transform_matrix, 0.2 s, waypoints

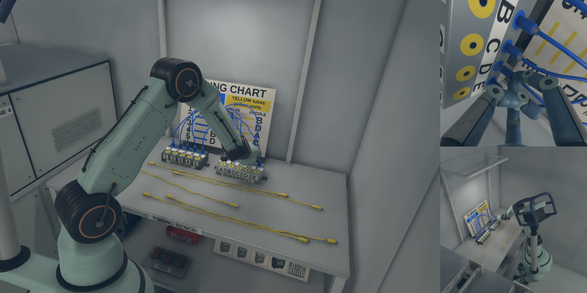R 592 -283 84, 81 -9 -57, 57 -10 82, 13, tips 0 28 101, 8 3 144, -7 3 144. Base. Camera -447 -423 712, 84 22 -49, 28 -96 4
matrix: 0.130 0.567 0.813 0.592 0.991 -0.096 -0.091 -0.283 0.027 0.818 -0.575 0.084; gripper: 0.013; thumb: 0.000 0.028 0.101; index: 0.008 0.003 0.144; middle: -0.007 0.003 0.144
base: 0.000 0.000 0.000

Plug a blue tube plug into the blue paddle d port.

matrix: 0.129 0.563 0.816 0.585 0.991 -0.090 -0.095 -0.281 0.020 0.821 -0.570 0.083; gripper: 0.018; index: -0.011 0.001 0.134; middle: 0.012 0.001 0.133
